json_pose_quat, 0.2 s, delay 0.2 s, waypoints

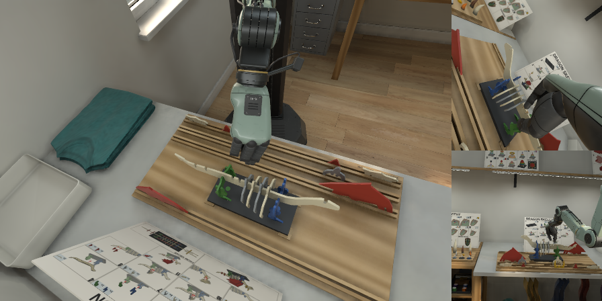R 643 -15 182, 4 -24 -97, 100 10 1, 13, tips 19 33 148, 20 79 150, 8 52 89, -13 48 79. Base. Camera 936 26 656, -52 -17 -84, -10 99 -14
{"arm": {"position": [0.643, -0.015, 0.182], "rotation": [0.096, 0.668, 0.734, -0.078], "gripper": 0.013, "thumb": [0.019, 0.033, 0.148], "index": [0.020, 0.079, 0.150], "middle": [0.008, 0.052, 0.089], "ring": [-0.013, 0.048, 0.079]}, "base": [0.000, 0.000, 0.000]}

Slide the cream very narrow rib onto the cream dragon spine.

{"arm": {"position": [0.602, -0.014, 0.169], "rotation": [0.071, 0.480, 0.873, -0.038], "gripper": 0.014, "ring": [-0.013, 0.049, 0.078]}, "base": [0.001, 0.000, 0.000]}
